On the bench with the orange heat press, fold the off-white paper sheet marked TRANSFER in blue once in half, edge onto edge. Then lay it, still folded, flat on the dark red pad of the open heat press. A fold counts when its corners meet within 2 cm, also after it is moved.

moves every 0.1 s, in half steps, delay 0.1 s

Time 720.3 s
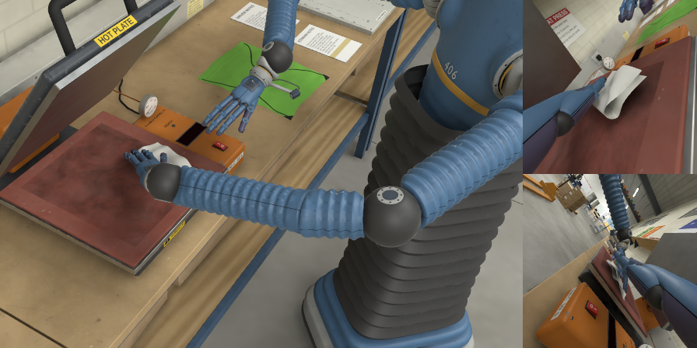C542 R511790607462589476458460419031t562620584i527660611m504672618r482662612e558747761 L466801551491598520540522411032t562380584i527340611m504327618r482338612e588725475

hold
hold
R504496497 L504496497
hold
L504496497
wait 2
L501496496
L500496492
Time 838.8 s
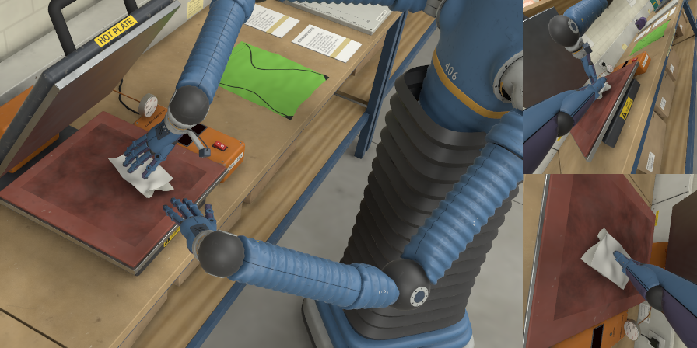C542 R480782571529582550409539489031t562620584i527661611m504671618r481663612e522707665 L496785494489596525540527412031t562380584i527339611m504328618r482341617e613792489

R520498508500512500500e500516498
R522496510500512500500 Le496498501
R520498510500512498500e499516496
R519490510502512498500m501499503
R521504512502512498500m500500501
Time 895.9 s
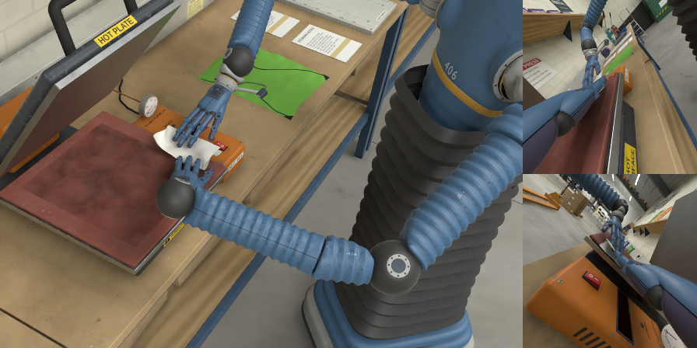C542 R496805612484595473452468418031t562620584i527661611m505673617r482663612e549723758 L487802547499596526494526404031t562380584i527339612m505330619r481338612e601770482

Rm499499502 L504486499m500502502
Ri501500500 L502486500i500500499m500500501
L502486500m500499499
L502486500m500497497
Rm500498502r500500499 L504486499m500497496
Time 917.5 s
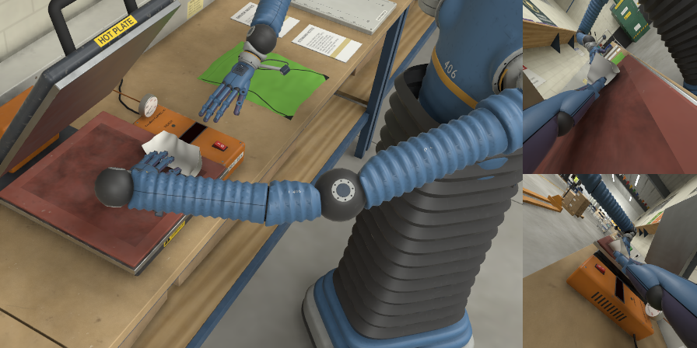C542 R512799634484595473452469418031t562620584i527661611m504673617r482663612e567717778 L465804549506597525474526407033t562380584i527339610m504325614r482336611e573751511

L527498474498470502500r500502502
L528500476500468500500m500504505
L530500475500468500500m500505506r500502502
L530500477498468500500i499502502r500502502e557538449
L532500479498466500500e557538451
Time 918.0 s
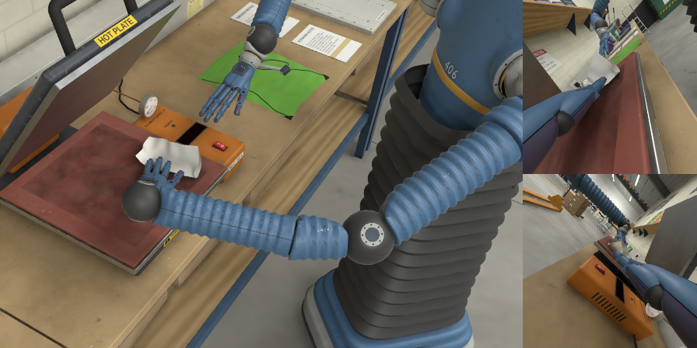C542 R512799634484595473452469418031t562620584i527661611m504673617r482663612e568717778 L471804542498597526502526403033t562380584i527339611m504326615r482337612e591764489

L533500483498466500500m500505506r500501502
R502496500 L536500484498466500500m500505506
L536500486498464498500m500506506
L536500488498464498500i500501501m500506506
L537500490498464500500
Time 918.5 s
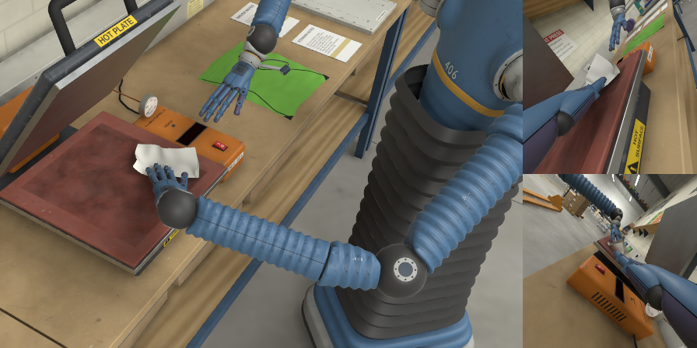C542 R512799634484595473452469418031t562620584i527661611m504673617r482663612e568717778 L479803538490597524532526409032t562380584i526340611m504327616r482338613e608771475

L538502494498464500500
L536502498498462498500m500505506
L537502502498462498500i501500500r500500499
L536502505498466498500
L523500503498478498500m500506507
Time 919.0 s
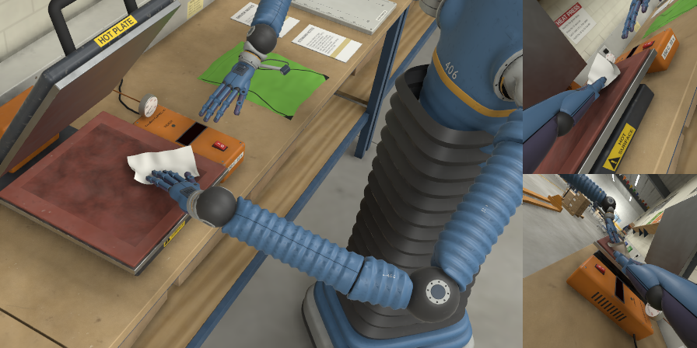C542 R512799634484595473452469418031t562620584i527661611m504673617r482663612e568717778 L486803537483597520558526423032t562380584i527340611m504327617r482338613e621773466

L510500500
Lm499506507r500499500
hold
hold
L511502502500490498500
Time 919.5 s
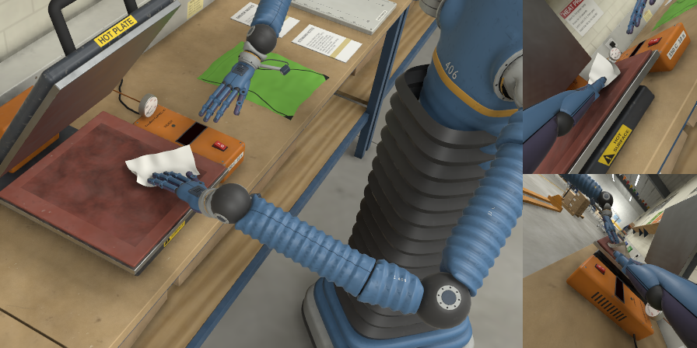C542 R512799634484595473452469418031t562620584i527661611m504673617r482663612e568717778 L489803538481596518565526428032t562380584i527340611m505327617r482337612e624773464

L524502507498476498500m498507506
L528502508497472496500i500499500
R504496497 L522500508497478496500
L515500513498484498500e505528515
L510496520498488498500i500499498e506586560
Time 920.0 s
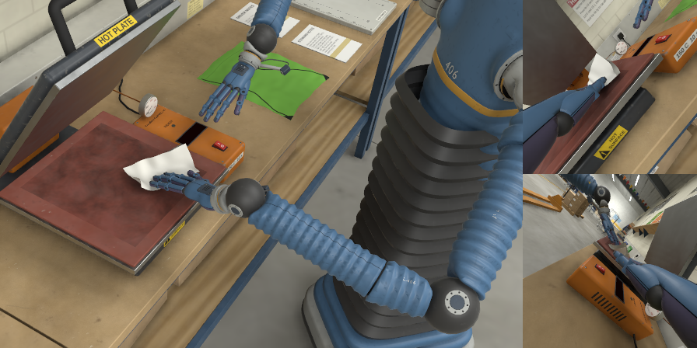C542 R512799634484595473452469418031t562620584i527661611m504673617r482663612e568717778 L493803539478596515575526440032t562380584i527338611m503329618r482337612e629774462

R502498500 L515498513500484498500e516638605
L522504508499478496500i500498497m501503504e522662643
L526504509497470496500i500499498m501502503e519658670
L526504515498468498500i500498497e512636683
L524500517498468498500i500497496m501503504e507606678
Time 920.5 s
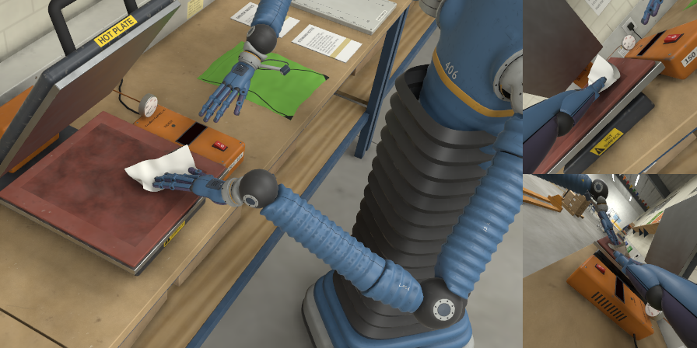C542 R512799634484595473452469418031t562620584i527661611m504673617r482663612e568717778 L497803544475596511586527457030t562380584i527341614m504329618r482337612e635814499

R502496498 L521498512497476496500e500562627
L511494504e493522557
L505488497i500497495e488500513
L504486497i500498498m500502502e488496502
R504496497 L504486497e489496504
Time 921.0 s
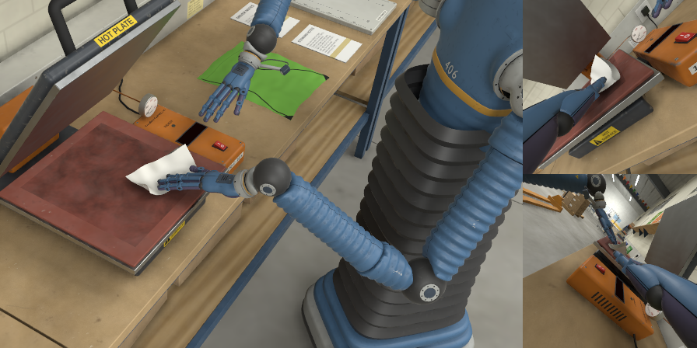C542 R512799634484595473452469418031t562620584i527661611m504673617r482663612e567717778 L500802545475597507591526468030t562380584i527340613m505330621r482337612e636821515

L504484499m500499498
L504484499i501498497m500497497
L502484500m500497497
L504484497i500500499
L505482495i500502502
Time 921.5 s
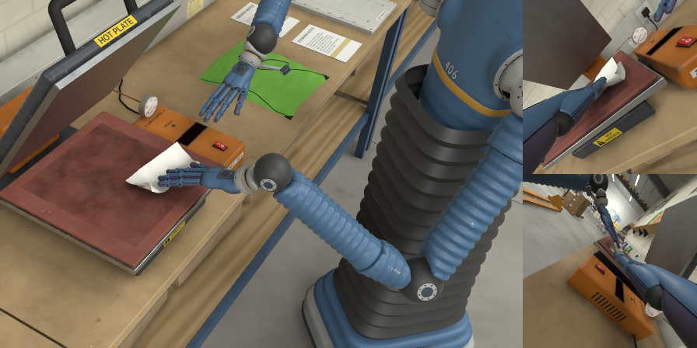C542 R512799634484595473452469418031t562620584i527661611m504673617r482663612e567717778 L500799546475597506591525468033t562380584i528337609m505328618r482337612e634821516

L509478492500502500500
L512472491i500501501
L514470489500502500500e490498510
L514468489500504500500e487500517
L510470488500508500500e483498518
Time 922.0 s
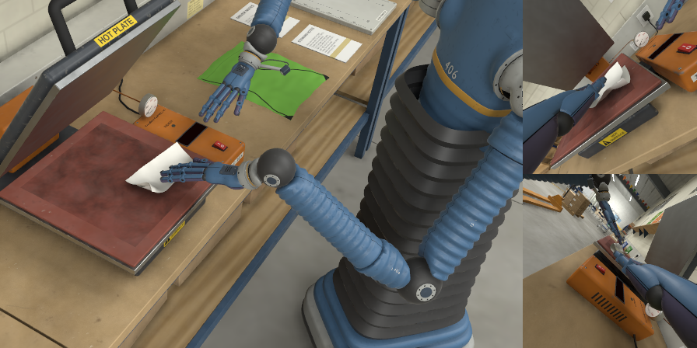C542 R512799634484595473452469418031t562620584i527661611m504673617r482663612e567717778 L502793544476597506591525467031t562380584i527339611m505328618r482337612e633820515

R502498500 L504472481500512500500e481494506
L495478475500522500500
L487484466500532500500
L482486463500536500500
L480486463502538500500
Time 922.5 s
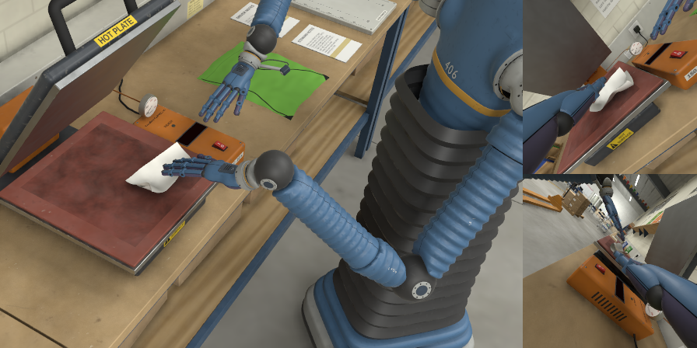C542 R512799634484595473452469418031t562620584i527661611m504673617r482663612e567717778 L501788539477597510584525452031t562380584i527339611m505328618r482337612e628817513

L480486465502538500500
L480488465500538500500
L479486466500538500500
L479486466502538500500e461448461
L480486465502538500500
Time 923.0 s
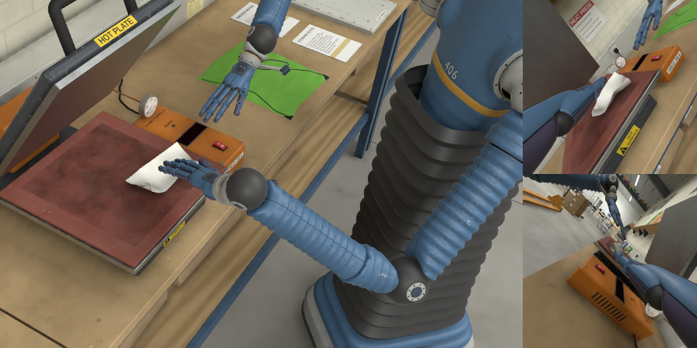C542 R512799634484595473452469418031t562620584i527661611m504673617r482663612e568717778 L495785529483597518559525424031t562380584i527339611m505328618r482337612e617803501

L480488463500536500500
L479488468500536500500
L479486466500538500500
L480486465500538500500
L481486467500536498500e452428473
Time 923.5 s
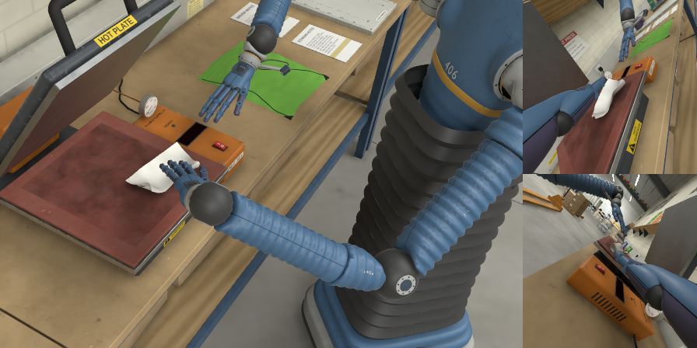C542 R512799634484595473452469418031t562620584i527661611m504673617r482663612e568717778 L489782520490597523529525408031t562380584i527339611m505328618r482337612e605788495

L487490476500526498500e468440472
hold
L502496498
hold
hold
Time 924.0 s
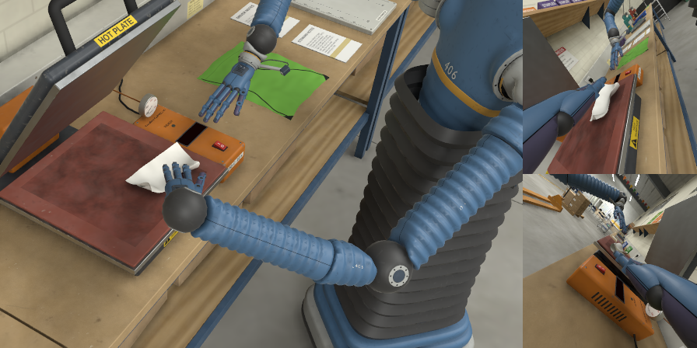C542 R512799634484595473452469418031t562620584i527661611m504673617r482663612e568717778 L487781516495597524515525404031t562380584i527339611m505328618r482337612e601781491

hold
R485496505 L513506514500484502500
R469496510 L524512528500468502500
R462496514 L530514535500462500500
R462496514 L530510535500462500500
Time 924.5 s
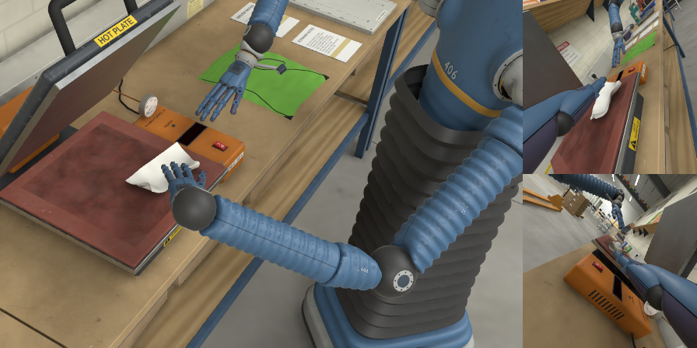C542 R507799635484595473452469418031t562620584i527661611m504673617r482663612e567715778 L489783520491597523529525408031t562380584i527339611m505328618r482337612e609789491

R460496514 L528514535500462502500
R464496512 L528514535500462502500e549554518
R477496507 L528514535502462502500
L526514535502462500500
L519518531500470500500
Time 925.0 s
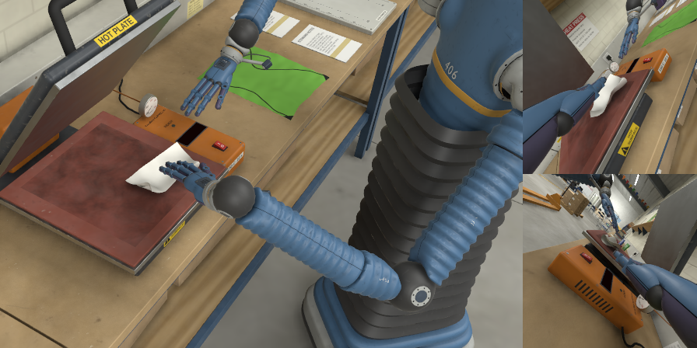C542 R499799639484595473452469418031t562620584i527661611m504673617r482663612e566712777 L495787529484597519557525422031t562380584i527339611m505328618r482337612e620801494

L510520527500478502500
L500524520500486502500
L495528517500492500500
L493528516500494500500
L495528515500494500500
